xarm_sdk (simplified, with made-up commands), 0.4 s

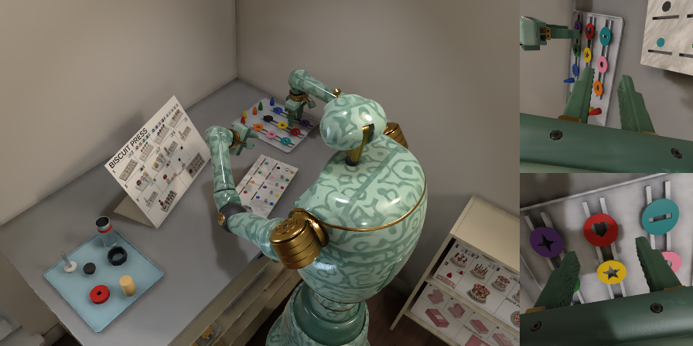R 529 -439 83, -1 0 -100, -5 100 0, 60. L 522 -144 172, -7 -82 -58, 6 57 -82, 26. Base. Camera -213 740 1215, 42 -54 -73, -77 -64 2
right.set_servo_cartesian([528.9, -439.2, 83.1, -179.9, -0.5, -177.1])
right.set_gripper_position(463)
left.set_servo_cartesian([522.0, -144.4, 172.2, -125.1, 0.3, 174.9])
left.set_gripper_position(204)
base.move(0.0, 0.0, 0.0)

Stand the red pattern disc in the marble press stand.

right.set_servo_cartesian([529.2, -439.5, 63.5, -180.0, -0.5, -177.2])
left.set_servo_cartesian([521.5, -144.0, 152.7, -125.0, 0.3, 174.9])
base.move(0.2, -0.1, 0.0)
